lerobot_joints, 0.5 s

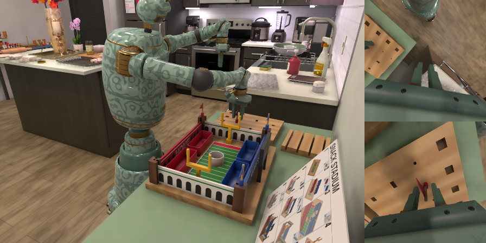R joints 90 7 -92 68 113 -100 34, 548 -13 61, 0 0 -100, -86 51 0, 31. L joints 111 59 -82 116 150 -129 120, 429 266 266, -1 -1 -100, -25 97 0, 15. Torso joints 284. Base. Camera 515 -1220 566, -19 89 -41, 98 21 0
{"right_j1.pos": 89.7, "right_j2.pos": 7.2, "right_j3.pos": -92.4, "right_j4.pos": 68.4, "right_j5.pos": 113.1, "right_j6.pos": -99.9, "right_j7.pos": 33.6, "right_grip.pos": 28, "left_j1.pos": 110.9, "left_j2.pos": 58.5, "left_j3.pos": -82.2, "left_j4.pos": 116.1, "left_j5.pos": 150.1, "left_j6.pos": -129.0, "left_j7.pos": 120.3, "left_grip.pos": 14, "t1.pos": 284.3, "forward.pos": 0.0, "left.pos": 0.0, "turn_left.pos": 0.0}

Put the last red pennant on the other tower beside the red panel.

{"right_j1.pos": 87.4, "right_j2.pos": 6.5, "right_j3.pos": -92.8, "right_j4.pos": 66.6, "right_j5.pos": 110.5, "right_j6.pos": -98.0, "right_j7.pos": 32.0, "right_grip.pos": 0, "left_j1.pos": 110.9, "left_j2.pos": 58.5, "left_j3.pos": -82.2, "left_j4.pos": 116.0, "left_j5.pos": 150.1, "left_j6.pos": -129.0, "left_j7.pos": 120.3, "left_grip.pos": 14, "t1.pos": 284.4, "forward.pos": 0.0, "left.pos": 0.1, "turn_left.pos": 0.0}
